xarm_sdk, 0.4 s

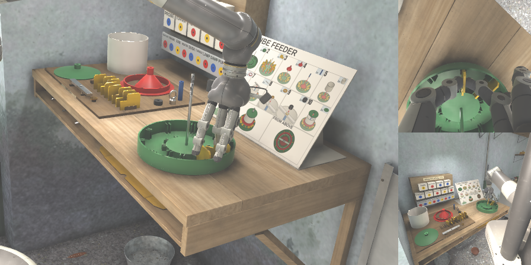R 793 -45 907, -4 -8 -100, -42 -90 9, 0, tips 0 -13 175, 30 103 174, 0 9 177, -30 95 176. Camera 703 -1223 1433, 2 92 -40, 100 2 10
arm.set_servo_cartesian([793.1, -44.8, 907.0, 174.8, 0.0, -25.2])
arm.set_gripper_position(0)
arm.move_thumb(0.0, -13.4, 174.8)
arm.move_index(30.3, 102.6, 173.6)
arm.move_middle(0.0, 9.2, 177.4)
arm.move_ring(-30.3, 95.1, 176.0)

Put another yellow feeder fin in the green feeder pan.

arm.set_servo_cartesian([793.2, -44.6, 909.9, 175.0, 0.1, -25.1])
arm.set_gripper_position(15)
arm.move_thumb(0.0, -16.3, 174.9)
arm.move_index(30.3, 103.6, 173.6)
arm.move_middle(0.0, 11.6, 177.7)
arm.move_ring(-30.3, 95.3, 176.1)
